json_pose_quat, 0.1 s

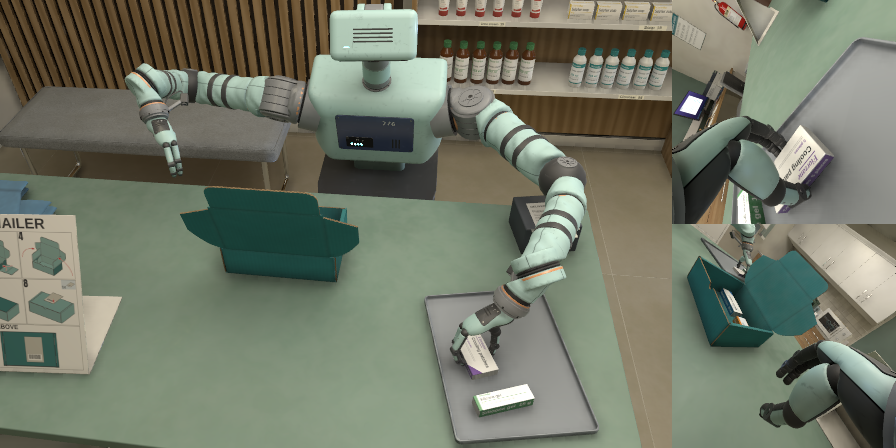R 357 -433 132, 22 13 -97, 84 48 25, 35, tips 13 15 104, 18 63 105, 4 63 105. L 711 243 21, 16 6 -98, -36 93 0, 45, tips 13 -10 104, 18 -68 105, 3 -68 105. Base. Camera 1428 129 967, -73 -14 -67, -15 99 -4
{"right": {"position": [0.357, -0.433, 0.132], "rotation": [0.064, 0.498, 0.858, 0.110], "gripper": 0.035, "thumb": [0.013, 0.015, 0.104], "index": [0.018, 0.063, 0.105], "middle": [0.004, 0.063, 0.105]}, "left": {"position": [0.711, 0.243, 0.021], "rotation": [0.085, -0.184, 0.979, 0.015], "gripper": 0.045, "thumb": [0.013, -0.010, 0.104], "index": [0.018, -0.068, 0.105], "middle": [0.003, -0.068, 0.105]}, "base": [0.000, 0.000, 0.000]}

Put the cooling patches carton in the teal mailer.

{"right": {"middle": [0.004, 0.064, 0.105]}, "left": {"position": [0.708, 0.242, 0.057], "rotation": [0.085, -0.187, 0.979, 0.016], "gripper": 0.030, "thumb": [0.014, -0.027, 0.102], "index": [0.017, -0.057, 0.104], "middle": [0.003, -0.062, 0.104]}}
